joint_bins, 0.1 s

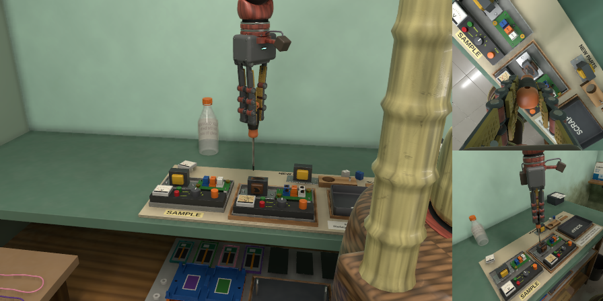R joints -15 14 33 90 0 44 -16, 573 146 1114, 0 -1 -100, 52 -85 0, 25. Torso joints 391. Base. Camera -277 392 1375, 91 -19 -37, -21 -98 -1

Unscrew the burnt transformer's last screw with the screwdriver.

129 127 128 129 128 128 166 31 128 128 128 128
